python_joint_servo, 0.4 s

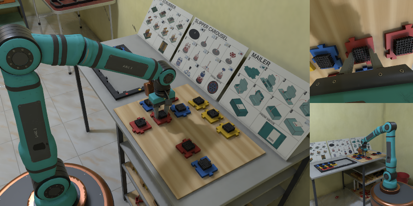R joints 12 -1 121 0 60 -92, 582 -108 38, 0 0 -100, -98 18 0, 41. Camera -84 -807 893, 52 58 -63, 76 -66 2
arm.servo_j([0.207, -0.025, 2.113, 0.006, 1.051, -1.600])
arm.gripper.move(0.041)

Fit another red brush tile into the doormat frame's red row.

arm.servo_j([0.069, -0.064, 2.061, 0.005, 1.141, -1.288])
arm.gripper.move(0.031)
